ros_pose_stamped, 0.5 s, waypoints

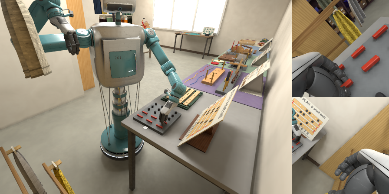R 356 -330 432, 0 0 -100, 95 30 0, 33, tips 15 23 124, 24 71 125, 6 70 125. L 559 86 18, 0 -1 -100, -40 92 0, 7, tips 15 -35 125, 24 -57 126, 6 -58 126. Base. Camera 1105 -369 595, -75 43 -50, 48 88 4
right_pose: {position: {x: 0.3564, y: -0.3300, z: 0.4324}, orientation: {x: 0.593, y: 0.805, z: 0.001, w: 0.000}}
right_gripper: {position: 0.0328}
right_thumb: {thumb_x: 0.0147, thumb_y: 0.0228, thumb_z: 0.1244}
right_index: {index_x: 0.0238, index_y: 0.0707, index_z: 0.1251}
right_middle: {middle_x: 0.0061, middle_y: 0.0705, middle_z: 0.1252}
left_pose: {position: {x: 0.5592, y: 0.0857, z: 0.0184}, orientation: {x: 0.206, y: -0.979, z: 0.003, w: 0.002}}
left_gripper: {position: 0.0073}
left_thumb: {thumb_x: 0.0149, thumb_y: -0.0352, thumb_z: 0.1251}
left_index: {index_x: 0.0243, index_y: -0.0572, index_z: 0.1259}
left_middle: {middle_x: 0.0064, middle_y: -0.0579, middle_z: 0.1257}
base: {forward: 0.0000, left: 0.0000, turn_left: 0.000}

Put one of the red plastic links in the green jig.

right_pose: {position: {x: 0.3563, y: -0.3299, z: 0.4325}, orientation: {x: 0.593, y: 0.805, z: 0.001, w: 0.001}}
right_gripper: {position: 0.0327}
right_thumb: {thumb_x: 0.0148, thumb_y: 0.0225, thumb_z: 0.1245}
left_pose: {position: {x: 0.5591, y: 0.0858, z: 0.0359}, orientation: {x: 0.205, y: -0.979, z: 0.003, w: 0.003}}
left_gripper: {position: 0.0000}
left_thumb: {thumb_x: 0.0159, thumb_y: -0.0479, thumb_z: 0.1211}
left_index: {index_x: 0.0224, index_y: -0.0505, index_z: 0.1227}
left_middle: {middle_x: 0.0057, middle_y: -0.0520, middle_z: 0.1225}
base: {forward: 0.0000, left: 0.0003, turn_left: 0.000}
